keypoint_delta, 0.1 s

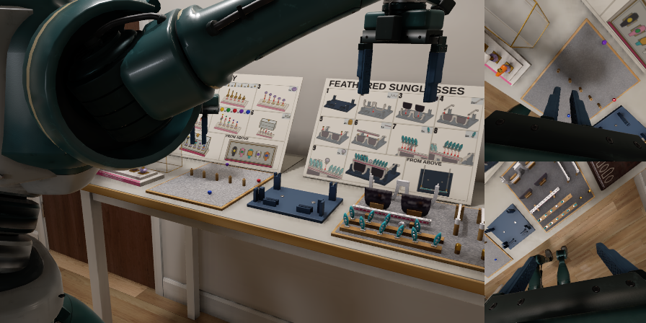R 248 79 680, 0 100 0, 61 0 -79, 110. L -116 261 1089, -1 100 0, 100 1 -2, 19. Base. Camera 376, 0 28 96, 100 -1 0

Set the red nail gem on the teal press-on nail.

R500500500500500500500501500 L552511486501500502501501502 B500500500
